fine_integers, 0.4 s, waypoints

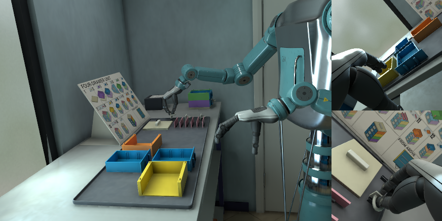R 587 -342 850, 1 1 -100, 98 -18 1, 0, tips 15 40 123, 21 53 125, 4 53 125. L 388 243 883, 42 0 -91, -91 0 -42, 96, tips 15 12 123, 21 -106 124, 4 -106 125. Base. Camera 550 993 1184, 5 -97 -23, -100 -2 -9
58690,-34239,85007,-24171,-20064,-138,0,1514,3976,12350,2102,5264,12501,375,5336,12469,38781,24312,88279,-19805,19788,-4337,9600,1518,1200,12309,2121,-10568,12423,411,-10621,12529,0,0,0

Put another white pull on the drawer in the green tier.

58698,-34237,87747,-24162,-20056,-130,0,1697,5604,11716,2021,4168,12027,475,4836,12269,38789,24306,88272,-19805,19789,-4337,9600,1517,1197,12310,2121,-10565,12425,411,-10618,12530,1,4,0
